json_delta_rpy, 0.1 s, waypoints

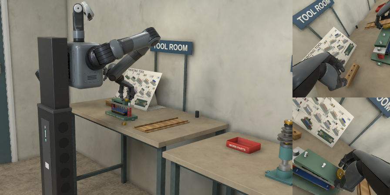R 403 30 935, 1 0 -100, 100 -9 1, 40, tips 17 19 124, 26 75 124, 6 75 124, -13 40 67. L 438 387 1016, 0 0 -100, -89 46 0, 18, tips 17 -29 124, 25 -64 125, 6 -64 125, -13 -40 67. Base. Camera -891 -1736 1393, 62 75 -20, 77 -64 1

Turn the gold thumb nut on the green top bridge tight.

{"right": {"position": {"x": -1.3, "y": 0.0, "z": -0.1}, "rotation": {"roll": -0.1, "pitch": 0.2, "yaw": 38.7}, "thumb": {"thumb_x": 0.2, "thumb_y": 0.4, "thumb_z": 0.0}, "index": {"index_x": 0.2, "index_y": 0.6, "index_z": 0.0}, "middle": {"middle_x": 0.0, "middle_y": -0.5, "middle_z": -0.1}, "ring": {"ring_x": -0.1, "ring_y": 0.0, "ring_z": 0.1}}, "left": {"position": {"x": 0.0, "y": 0.2, "z": -0.6}, "rotation": {"roll": 0.2, "pitch": 0.1, "yaw": 0.2}, "thumb": {"thumb_x": -0.9, "thumb_y": 1.0, "thumb_z": 0.0}, "index": {"index_x": -0.3, "index_y": 0.8, "index_z": 0.6}, "middle": {"middle_x": 0.0, "middle_y": 0.1, "middle_z": 0.0}, "ring": {"ring_x": -0.1, "ring_y": 0.0, "ring_z": 0.1}}, "base": {"forward": 0.3, "left": 0.0, "turn_left": 0.0}}
